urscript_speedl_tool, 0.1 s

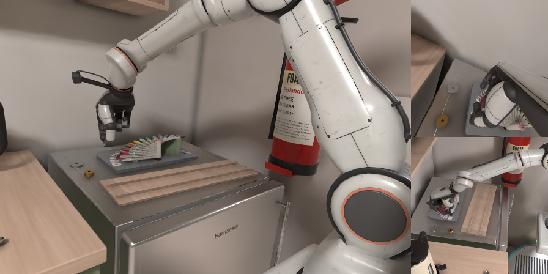R -285 255 807, -1 100 -2, -47 1 89, 29, tips 23 32 155, 24 101 156, 9 62 105, -14 57 94, -30 56 84. Base. Camera 321, 3 24 97, 99 -11 0

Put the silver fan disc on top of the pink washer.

speedl(in_tool([0.222, 0.020, 0.066, -0.03, -0.05, -0.01]), a=5)
rq_move(202)
set_thumb([0.000, 0.000, 0.000])
set_index([0.000, 0.000, 0.000])
set_middle([0.000, 0.000, 0.000])
set_ring([0.000, 0.000, 0.000])
set_little([0.000, 0.000, 0.000])
set_base([0.000, 0.000, 0.00])
